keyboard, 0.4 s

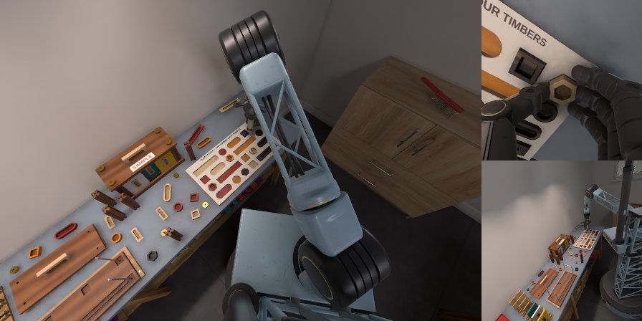R 64 901 728, 0 100 1, 25 -1 97, 34, tips 0 -28 176, 30 21 177, 0 29 179, -30 21 177. Base. Camera 1724, 0 87 49, 100 0 0

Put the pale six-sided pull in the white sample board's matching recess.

> thumb 0 -5 1 index 0 1 0 middle 0 9 2
